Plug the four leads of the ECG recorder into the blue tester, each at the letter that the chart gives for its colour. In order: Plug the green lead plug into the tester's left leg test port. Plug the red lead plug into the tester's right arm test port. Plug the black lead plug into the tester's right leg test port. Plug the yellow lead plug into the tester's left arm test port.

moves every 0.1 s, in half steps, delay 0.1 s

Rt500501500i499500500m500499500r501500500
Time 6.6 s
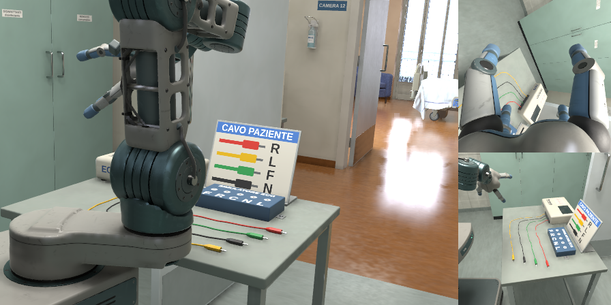C512 R440532534430552549531460587161t500407658i593500658m500593658r407500658e473487443

R510506501501496490500t500512500i488500500m500488500r512500500
R526516504504490474500
R542526506505482462500t500511499i489500499m500489499r511500499
R550534506503476453500t500511499i490500499m500490499r510500499
R557538506503474449500t500511500i489500500m500489500r511500500
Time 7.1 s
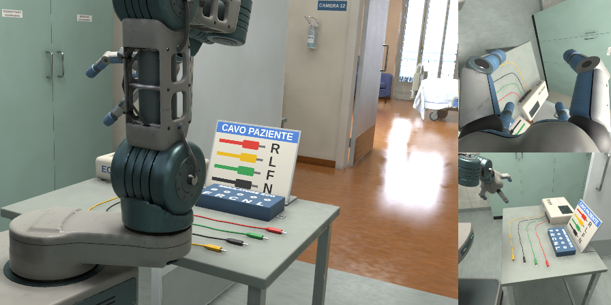C512 R449537535440568542508452588138t500422657i579500657m500579657r421500657e474487447

R557538506501472446500t500512500i488500500m500488500r512500500
R557538506499468448500t500513500i488500500m500488500r512500500
R556540508496466449500t500512500i488500500m500488500r512500500
R556540508494464450500t500512500i488500500m500488500r512500500
R555540506493464452500t500512500i488500500m500488500r512500500
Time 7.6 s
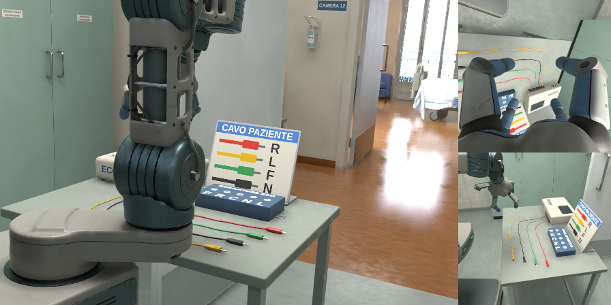C512 R465549536467590527460460582101t500441657i562500658m500562658r438500658e475487453

R556542508491462453500t500512500i488500500m500488500r512500500
R557542506486460454500t500512500i488500500m500488500r512500500
R556542508484460456500t500512500i488500500m500488500r512500500
R554542508481460457500t500512500i488500500m500488500r512500500
R555544506479460458500t500512500i488500500m500488500r512500500
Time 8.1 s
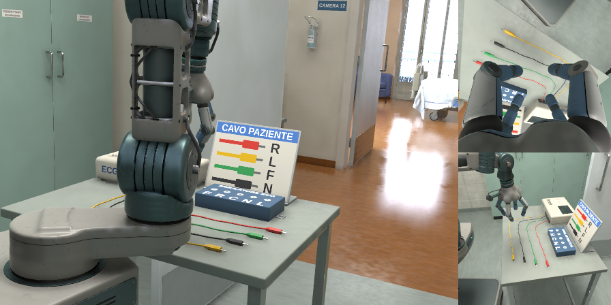C512 R481560538498600509422493562065t500460657i544500658m500544658r456500658e474487461

R555546506476460460500t500512500i487500500m500487500r513500500
R557546506474460461500t500512500i487500500m500487500r513500500
R557548504470460460500t500505500i487500500m500487500r513500500
R557548506467460463500t500505500i494500500m500494500r506500500
R554548508465460465500i494500500m500494500r506500500
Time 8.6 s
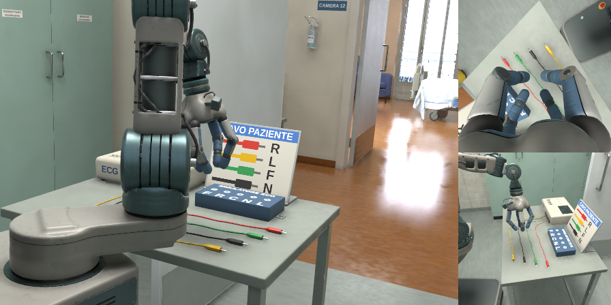C512 R497573539531595490409532525034t500474658i527500658m500527658r473500658e470488482

R557552506463462468500t500507498i492500497m500492497r508500497
R557554506461464470500t500501499i498500499m500498499r503500499
R558554507458466471500t500499500
R556556508456468472500i502500501m500502501r498500501
R552556507459472475500
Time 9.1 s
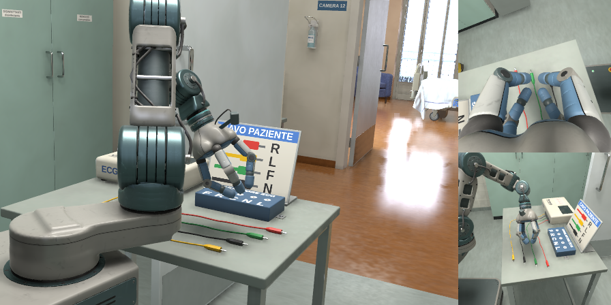C512 R513587541559576472420556479028t500477657i523500657m500523657r477500657e464497509

R546554505463476479500
R537548503471482485500
R524542503480486490500
R512528501489492495500
R504512501
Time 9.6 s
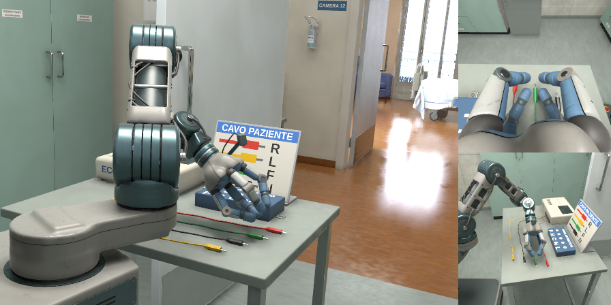C512 R522598542572560466431556454028t500476657i524500657m500524657r477500657e462510526

hold
R501500498
hold
R500508500
R498522499501502498500
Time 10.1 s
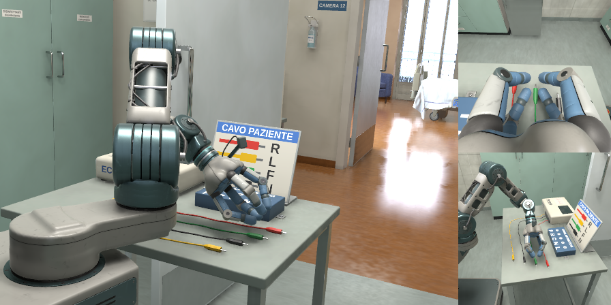C512 R522599542572560466431557454028t500476657i524500657m500524657r477500657e462510526

R496530499e499524510
R496530499
R499526498
R500526500
R500522500
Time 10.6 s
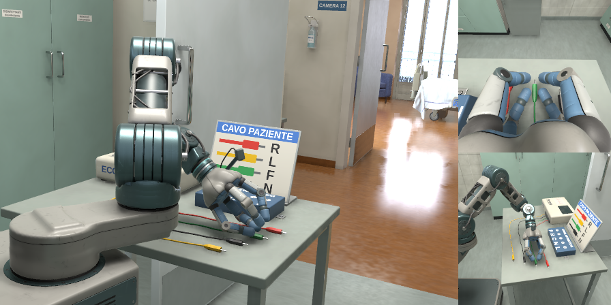C512 R521607541573559465432557455028t500476657i524500657m500524657r477500657e462516529

R500516500
R500508500
hold
R500504500r498500501
Rm500503501
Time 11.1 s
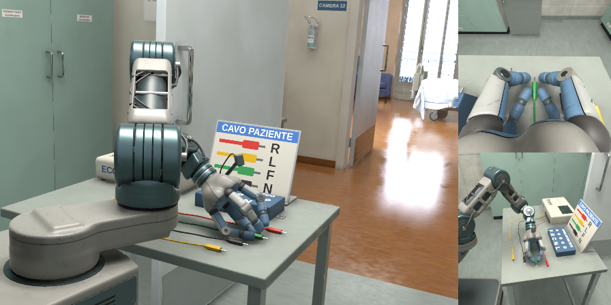C512 R521609541573559465431557455026t500476657i524500657m500521656r479500656e462517530

Ri499500500m500503502
R500506500t500504500i495500500m500498501r502500501
R500508500r503500501
R502510501t500504500i495500500m500501501
R502512501t500504500i495500500m500504501r503500501
R502510499t500504500i495500500m500504501r503500501
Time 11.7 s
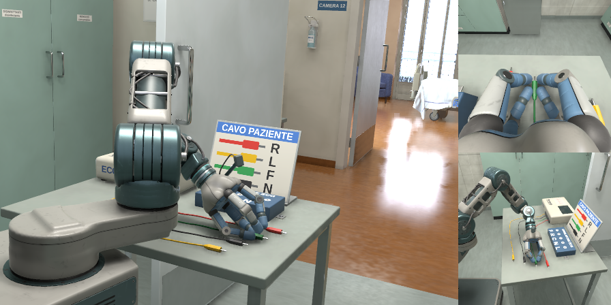C512 R521609541573559465432558455018t500481657i518500657m500518656r482500657e461517530

R502506501t500502500i499500500m500503501r501500500
R502504501t500501499i497500498m500498500r503500498
R502500501t500502498i495500497m500495499r506500497
R502492501r505500497
R501484498m500495498r506500497
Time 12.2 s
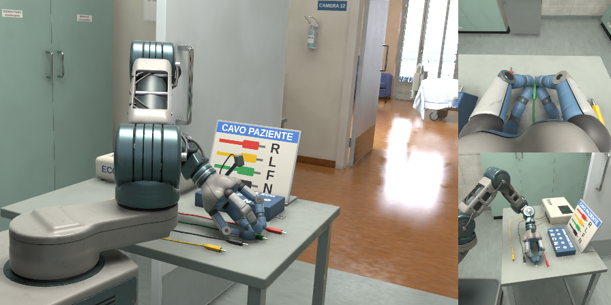C512 R521609542572560465431557455015t500485656i512500655m500519657r482500657e462516530

R501476498
R500470500m500494497r506500497
R500476500
R500488500
hold
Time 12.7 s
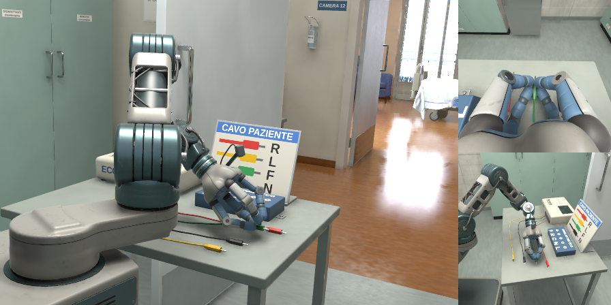C512 R521603541572560465431557455014t500485655i511500655m500518657r483500657e462513527

hold
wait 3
R495482515508500494500
R492464533517502484500
R488466549530502477500
R487478557539500474500
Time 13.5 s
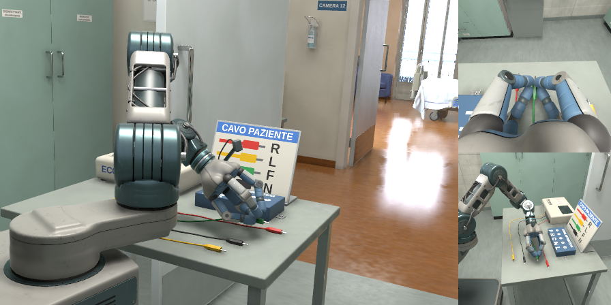C512 R520598546576557470436566461014t500485655i511500655m500518656r483500657e458512528

R489486559544498471500
R488492561545498474500
R488498563546496478500e477530508
R492502562543496481500
R497514560533496489500
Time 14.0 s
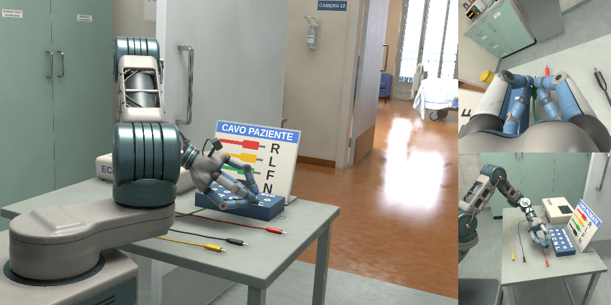C512 R517595564588546493454588494014t500485655i511500655m500518656r483500657e451518530

R501522554518496495500
R503516532507498498500
R503504509502498499500
R499500502
hold
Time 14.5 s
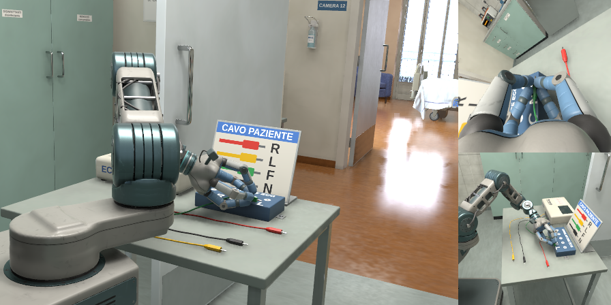C512 R517598573590543500457590504014t500485655i511500655m500518656r483500657e450523534

hold
hold
hold
hold
R499508502
R499516502
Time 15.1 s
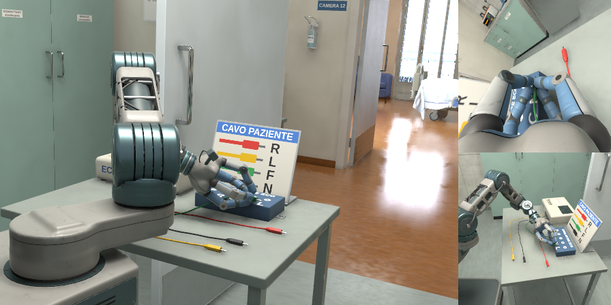C512 R517599573590543501457590504014t500485655i511500655m500518656r483500657e450524534

R501518504
R503518505
R503520505t500501500r507500497
R502524507
R502526507
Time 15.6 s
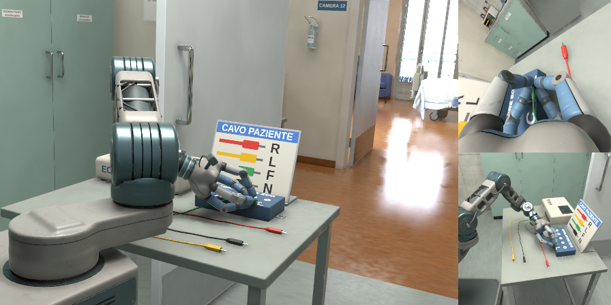C512 R517601574591542501458591505009t500486655i511500655m500514654r479500658e450526537

R504528507i499500499
Rm500500501
hold
hold
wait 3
R503510503t500502499i495500498m500499501r516500494
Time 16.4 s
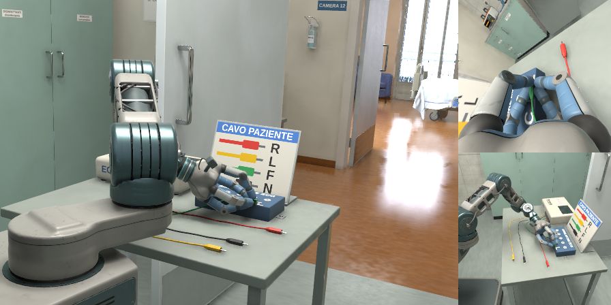C512 R517602574591541501459591506006t500486655i512500655m500511652r477500659e450527537

R499498502499498504500t500509494i485500491m500489494r527500486
R490476505507498506500t500517489i474500482m500478485r538500476
R482456511517500507500t500514491i476500483m500478485r536500476
R477454516534500512500t500507497i485500491m500486492r528500484
R475468520549500517500t500500501i495500497m500496498r519500491
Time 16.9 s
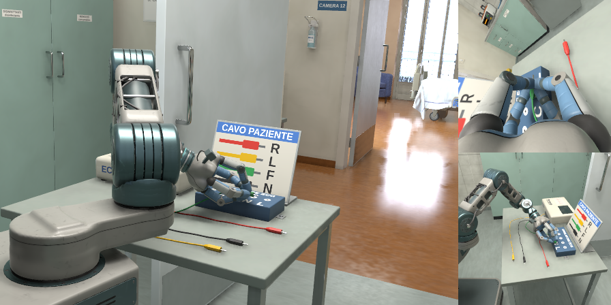C512 R514596577588547508453586517002t500490653i509500653m500511652r479500659e450519531

R478476518554502522500t500494503i504500501m500505502r510500496
R477482520553502526500t500493503i505500502m500506503r508500497e524464440
R479486523552504530500
R479490523551506534500t500501499i497500498m500495498r513500494
R479492523547508537500t500512493i483500489m500479488r525500485
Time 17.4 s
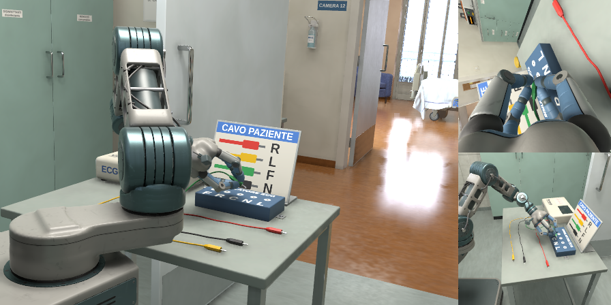C512 R507591583575558531436553556017t500483656i513500655m500519656r481500658e456508516

R481492523544510540500t500520487i472500479m500467478r536500475
R482494524541512544500i476500482
R480496525537512544500t500509495i486500491m500475485r528500483
R480496525534514548500t500509495
R479498527531518549500t500514492i480500486m500469479r534500476
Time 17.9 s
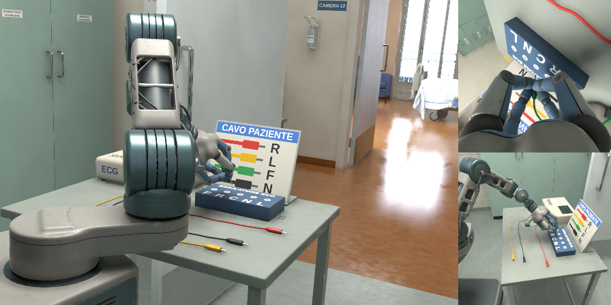C512 R501590590554570547433501575009t500489653i506500651m500517655r482500657e465502505

R481502530525520551500t500515491
R478504531520520552500i480500485
R483506528516520546500t500515491i480500485m500469479
R486512527511518541500
R486522525506512529500e517520513
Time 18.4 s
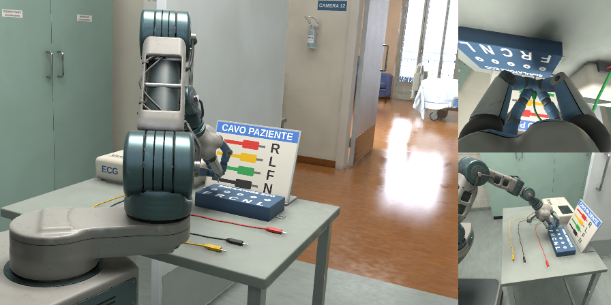C512 R495592598530580552458462582009t500489653i505500650m500517655r483500657e472502504

R491524522503508518500
R495516511
hold
hold
hold
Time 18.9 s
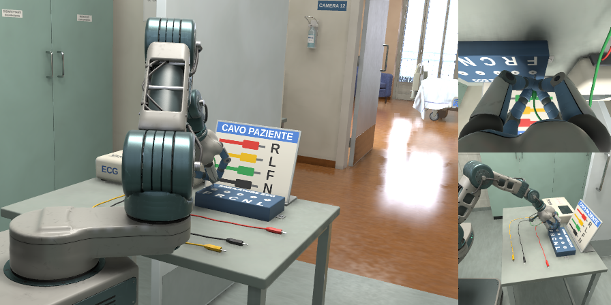C512 R493595601526581552464458583009t500489653i505500650m500517655r483500657e473505506

hold
hold
R503504497499500498500
R507508496
R505510497499500498500
R502510499
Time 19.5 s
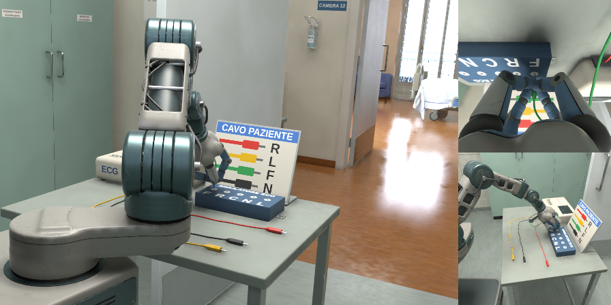C512 R494597601527581552463459584009t500489653i505500650m500517655r483500657e473506507

R498510499
R500510500
hold
hold
hold
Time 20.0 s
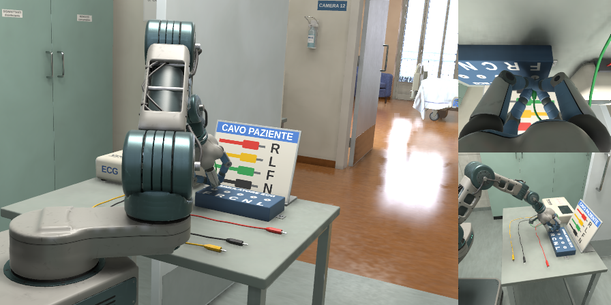C512 R494598601527581552463459584009t500489653i505500650m500517655r483500657e473506508

hold
hold
R500508500
R501514498
R501516498
R501520498
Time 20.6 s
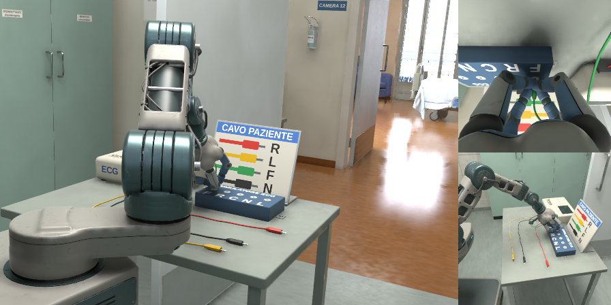C512 R494599601528581552463459583009t500489653i505500650m500517655r483500657e473507508

R501524498
R501524498
hold
hold
Rt500509494i487500491m500475485r527500483
Rt500504498i495500496m500483491r519500489
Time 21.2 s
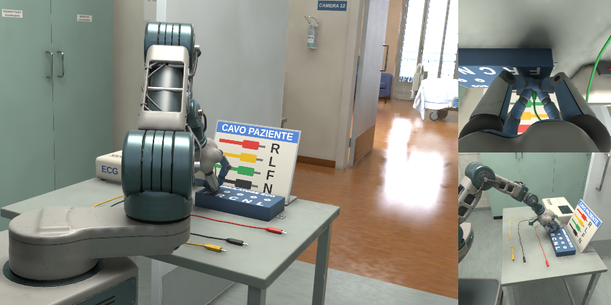C512 R494601601528580553463458583009t500488653i505500651m500517655r482500657e473507508

R501510498t500498502i503500502m500492497r511500495
R502498501t500493503i510500504m500499500r504500498
R502494501i509500504
Rr505500498
Rt500505498i492500496m500486493r516500492
Rt500514493i477500486m500474485r529500483
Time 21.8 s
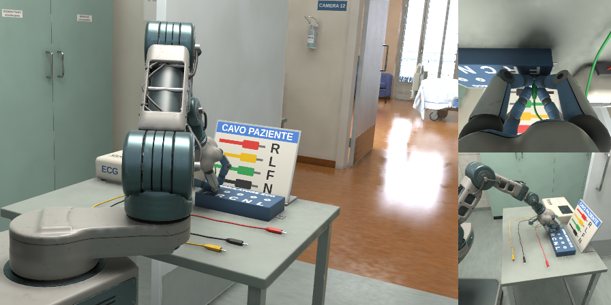C512 R494600601527581551463460584016t500484655i515500655m500519656r481500657e473507508

Rt500519489i471500480m500467478r536500476
Rt500513492i481500486m500471481r532500479
Rt500506496i490500494m500479488r524500486
Rt500499500i499500499m500487494r515500492
Rt500498500i501500500m500489494r513500493
Rt500495502i507500502m500494497r507500496
R501484498t500487503i517500505m500504500r496500499
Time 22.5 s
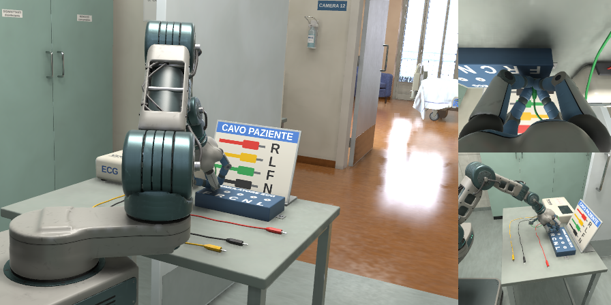C512 R494600601527581551463460584014t500485654i509500652m500518656r482500657e473507508

R500450492t500485504i520500505m500508501r492500500
R505416483501500498500t500490502i515500504m500508501r492500500
R510404467498496493500
R518406460492490483500i502500501m500502500r498500500
R526416454484484470500t500501500
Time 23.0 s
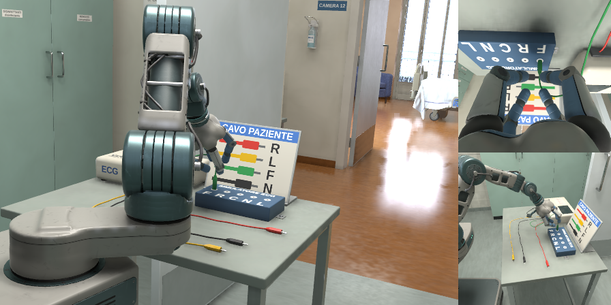C512 R497579594531580551458463583036t500472657i527500657m500527657r473500657e473497496

R531434453476478460500
R530454455471474456500i499500500
R530470457467474455500m500498500r502500500
R531478459463476456500t500508497i487500495m500487495r513500495
R530486461458478458500t500502499i496500499m500497499r503500499
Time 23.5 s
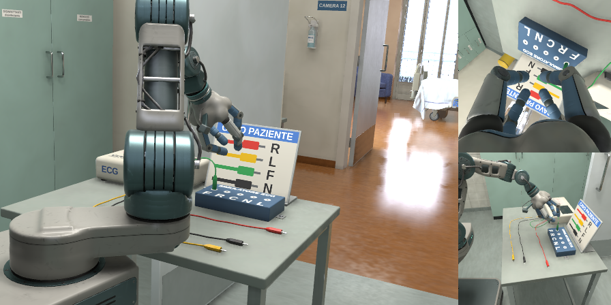C512 R506566582551576540433506574030t500474657i525500657m500523656r477500656e470493491

R529492465453478461500t500510496i484500493m500485493r515500493
R527498464450480464500t500498501i502500501m500502501r498500501
R527502466447480468500t500506498i491500496m500491496r509500496
R529506467446480471500t500496502i505500503m500505503r495500503
R530510469444482477500t500504499i493500498m500494498r506500498
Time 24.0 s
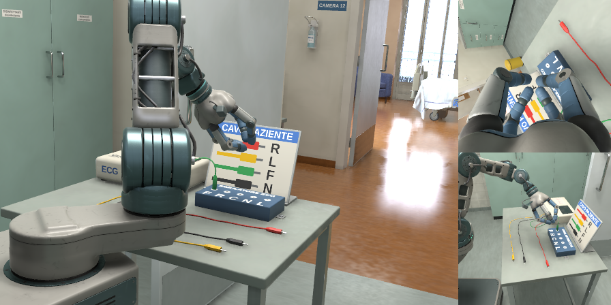C512 R514565572568571519430555545015t500480655i515500653m500514653r486500653e465494500

R528514469441484481500t500497502i505500503m500505503r495500503
R528518469440486484500t500497502i508500504m500508504r492500504
R528522469441486489500i509500504e492528556
R530526469441488495500m500506502e498534556
R532532470440488499500e499530560
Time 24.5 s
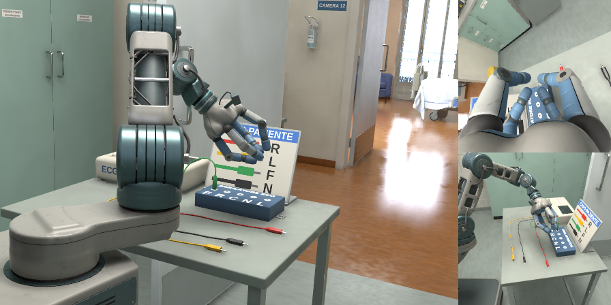C512 R523570563576565492435576498027t500476657i522500657m500522657r477500657e463501514

R532542470439488503500r499500500e497524566
R531554467441490508500e502528565
R531570467449492512500
R529582471460494509500
R523586478477496506500
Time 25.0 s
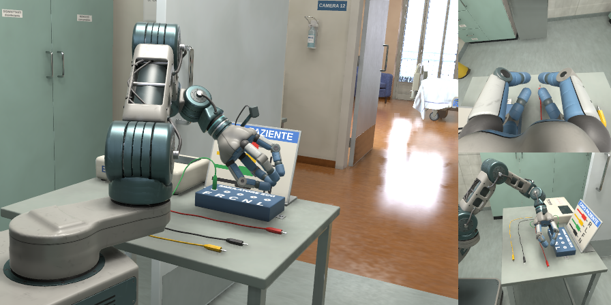C512 R532587554574559467432560457028t500476657i523500657m500523657r477500657e465510530

R512580487
R507564492
R501544496500500500500
R501520498
R500504500
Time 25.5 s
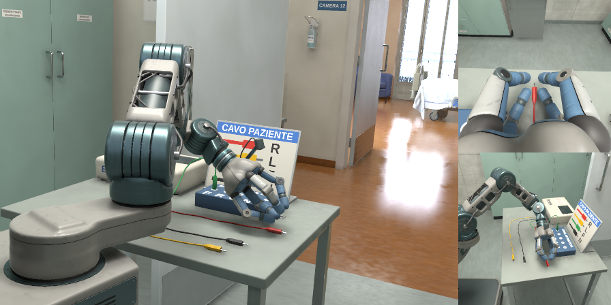C512 R533602552573558465432557454028t500476657i523500657m500523657r477500657e467518535

hold
hold
R499514502502502501500
R498528501
R499530502
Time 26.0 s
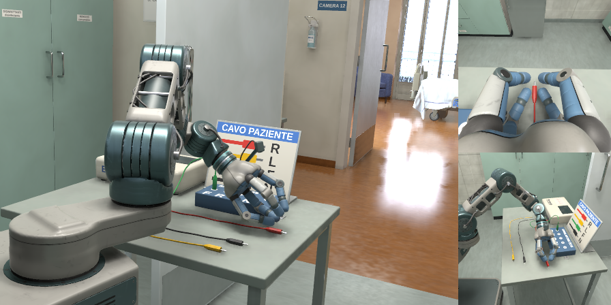C512 R533604552573559465432557455028t500476657i523500657m500523657r477500657e467520536

R500526500
R500520500
R500512500t500505500i495500500m500496500r505500500
R500508500
R500510500499500502500t500505500i495500500m500496500r504500500
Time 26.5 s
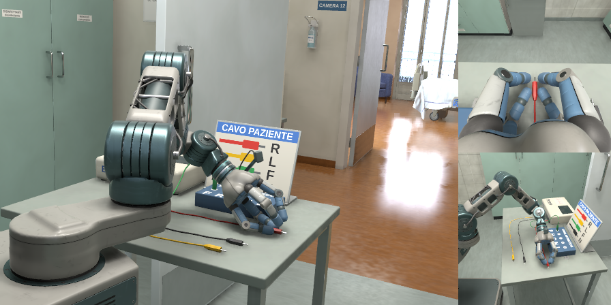C512 R533609552573559465432558455021t500480657i520500658m500520657r480500657e467522538

R500510500t500505500i495500500m500497501r499500500
R500510500t500504500i496500500m500497501
R500508500t500503500m500497501
R502504501t500501499i496500498m500497498r503500499
R502500501t500503498i494500497m500494497r507500498
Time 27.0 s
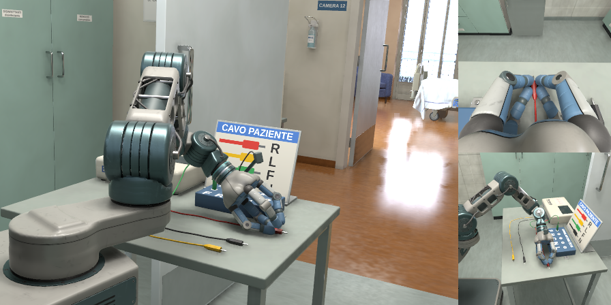C512 R533609552572559464431557455013t500485657i515500657m500517658r482500656e467522538

R502496501t500501498i496500497m500496497r505500498
R500488500t500502499i497500498m500494497r506500498
R500480500r507500497
R500472500i498500499
R500470500
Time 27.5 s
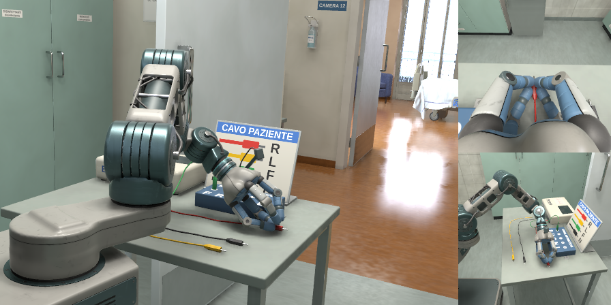C512 R533605552572559465431557455012t500487656i511500655m500518657r482500657e467520536

R500480500
hold
R500500500
hold
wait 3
R489482509511502493500
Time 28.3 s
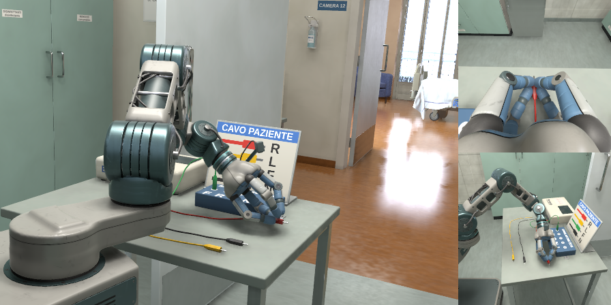C512 R533603552572559464431557455012t500487656i511500655m500518657r482500657e467518536

R477466520519502485500
R466466530529504479500
R463478535538504476500
R461486539545504474500e463504491
R461490539547504474500
